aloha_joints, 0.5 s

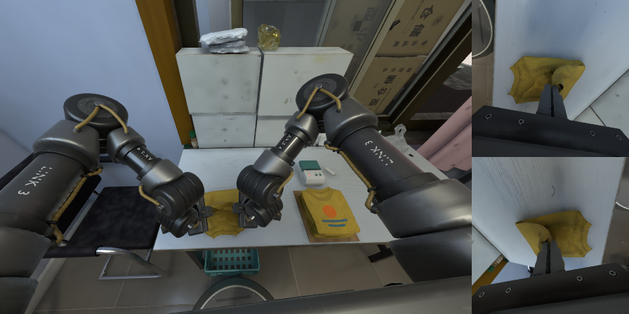R joints 99 0 -124 134 -61 -45 130, 400 -42 93, 42 26 -87, -91 10 -40, 4. L joints 95 4 -121 137 -71 -46 135, 398 72 91, 43 -22 -88, 90 12 41, 2. Torso joints 701. Base. Camera 131 -7 649, 70 -7 -71, -9 -100 0
[1.659, 0.076, -2.118, 2.384, -1.231, -0.809, 2.348, 0.02, 1.721, 0.008, -2.173, 2.333, -1.064, -0.792, 2.269, 0.03, 0.701, 0.000, 0.000, 0.000]

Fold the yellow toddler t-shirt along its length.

[1.653, -0.007, -2.191, 2.391, -1.254, -0.872, 2.472, 0.00, 1.699, -0.067, -2.225, 2.341, -1.115, -0.858, 2.385, 0.06, 0.701, 0.000, 0.000, 0.000]
